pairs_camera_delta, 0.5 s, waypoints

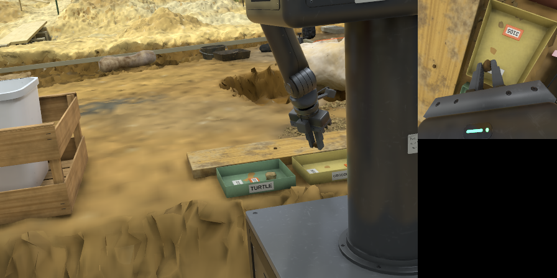R 321 15 1422, 33 76 56, 70 21 -69, 18. Camera 531, -10 -95 -28

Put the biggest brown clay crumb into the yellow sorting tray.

position x=+39 y=+26 z=-7 rotation rx=+6.3 ry=-13.4 rz=-14.5 grip=-6
